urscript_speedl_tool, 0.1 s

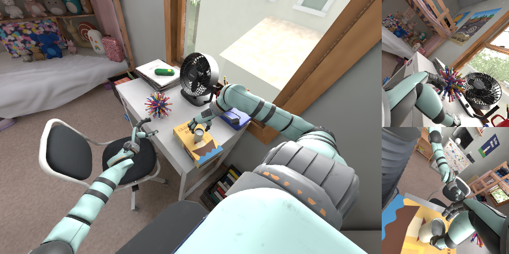R 84 469 348, 0 100 0, -99 0 -17, 46, tips 13 8 104, 19 67 105, 4 67 105. L -128 504 387, 82 -6 56, 56 -5 -83, 65, tips 8 -1 104, 18 -78 105, 3 -79 105. Camera 1336, 8 79 61, 100 -10 0

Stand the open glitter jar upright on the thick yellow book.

speedl(in_tool([-0.046, 0.027, -0.191, 0.00, 0.00, 0.00]), a=5) # right
rq_move(19) # right
set_thumb([0.000, -0.051, -0.004]) # right
set_index([-0.001, 0.042, 0.001]) # right
set_middle([0.000, 0.056, 0.001]) # right
speedl(in_tool([0.000, 0.000, 0.000, 0.00, 0.00, 0.00]), a=5) # left
rq_move(50) # left
set_thumb([0.000, 0.000, 0.000]) # left
set_index([0.000, 0.000, 0.000]) # left
set_middle([0.000, 0.000, 0.000]) # left
